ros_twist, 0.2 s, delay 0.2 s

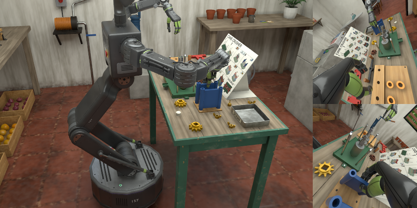R 438 -238 922, -2 -1 -100, 11 99 -1, 8, tips 15 34 124, 24 57 126, 6 57 126, -10 40 66, -21 39 59. L 439 338 1059, -1 0 -100, -47 88 0, 45, tips 15 -17 124, 24 -77 125, 6 -77 125, -10 -40 66, -21 -39 60. Base. Camera -232 -1501 1615, 25 83 -50, 96 -29 0

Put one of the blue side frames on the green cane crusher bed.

right_twist: {linear: {x: 0.000, y: 0.001, z: 0.168}, angular: {x: 0.00, y: 0.00, z: 0.00}}
right_gripper: {position: 0.000}
right_thumb: {thumb_x: 0.000, thumb_y: 0.000, thumb_z: 0.000}
right_index: {index_x: 0.002, index_y: -0.005, index_z: 0.001}
right_middle: {middle_x: 0.000, middle_y: 0.000, middle_z: 0.000}
right_ring: {ring_x: 0.000, ring_y: 0.000, ring_z: -0.010}
right_little: {little_x: 0.000, little_y: 0.005, little_z: -0.008}
left_twist: {linear: {x: 0.000, y: 0.002, z: 0.003}, angular: {x: 0.00, y: 0.00, z: 0.00}}
left_gripper: {position: 0.045}
left_thumb: {thumb_x: 0.000, thumb_y: 0.000, thumb_z: 0.000}
left_index: {index_x: 0.000, index_y: 0.000, index_z: 0.000}
left_middle: {middle_x: 0.000, middle_y: 0.000, middle_z: 0.000}
left_ring: {ring_x: 0.000, ring_y: 0.000, ring_z: 0.000}
left_little: {little_x: 0.000, little_y: 0.000, little_z: 0.000}
cmd_vel: {linear: {x: 0.000, y: 0.000}, angular: {z: 0.00}}
